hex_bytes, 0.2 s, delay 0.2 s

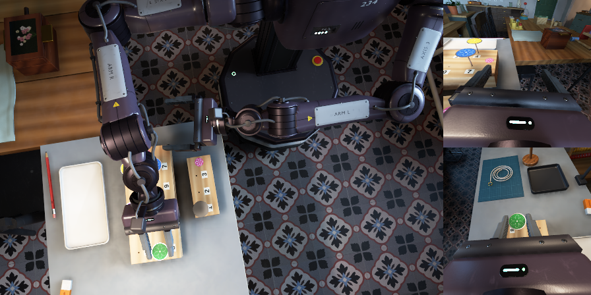R -129 832 -66, 11 62 -78, -99 1 -13, 37. L -125 891 240, -97 25 1, 1 2 100, 110. Camera 943, 1 98 20, 100 -1 0

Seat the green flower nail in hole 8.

7E07FC81A800800800FED800800800800800800000
